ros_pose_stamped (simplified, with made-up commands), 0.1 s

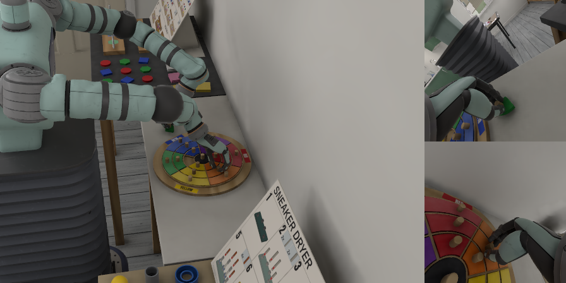R 530 -72 34, 6 -10 -99, 78 -62 11, 15, tips 12 25 104, 20 53 106, 5 52 105. L 417 190 25, 0 0 -100, 91 42 0, 5, tips 13 -31 104, 20 -48 105, 5 -51 105. Base. Camera 244 -1246 1051, 17 78 -61, 98 -20 3
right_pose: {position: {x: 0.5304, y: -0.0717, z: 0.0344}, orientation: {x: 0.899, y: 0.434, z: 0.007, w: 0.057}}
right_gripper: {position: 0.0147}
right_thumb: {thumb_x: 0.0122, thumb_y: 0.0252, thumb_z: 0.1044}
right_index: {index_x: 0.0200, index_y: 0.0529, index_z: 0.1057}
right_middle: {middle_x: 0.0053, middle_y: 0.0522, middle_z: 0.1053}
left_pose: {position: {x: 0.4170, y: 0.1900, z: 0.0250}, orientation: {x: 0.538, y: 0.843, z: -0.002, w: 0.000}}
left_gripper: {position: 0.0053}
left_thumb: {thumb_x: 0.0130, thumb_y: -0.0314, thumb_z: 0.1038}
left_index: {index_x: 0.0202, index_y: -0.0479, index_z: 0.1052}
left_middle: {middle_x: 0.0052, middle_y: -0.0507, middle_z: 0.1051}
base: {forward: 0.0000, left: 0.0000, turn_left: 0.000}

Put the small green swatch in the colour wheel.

right_pose: {position: {x: 0.5302, y: -0.0733, z: 0.0496}, orientation: {x: 0.898, y: 0.436, z: 0.007, w: 0.057}}
right_gripper: {position: 0.0190}
right_thumb: {thumb_x: 0.0123, thumb_y: 0.0224, thumb_z: 0.1044}
right_index: {index_x: 0.0200, index_y: 0.0554, index_z: 0.1057}
right_middle: {middle_x: 0.0053, middle_y: 0.0546, middle_z: 0.1053}
left_pose: {position: {x: 0.4173, y: 0.1888, z: 0.0499}, orientation: {x: 0.530, y: 0.848, z: -0.002, w: 0.000}}
left_gripper: {position: 0.0000}
left_thumb: {thumb_x: 0.0130, thumb_y: -0.0342, thumb_z: 0.1029}
left_index: {index_x: 0.0198, index_y: -0.0464, index_z: 0.1047}
left_middle: {middle_x: 0.0048, middle_y: -0.0485, middle_z: 0.1045}
base: {forward: 0.0000, left: -0.0001, turn_left: 0.000}
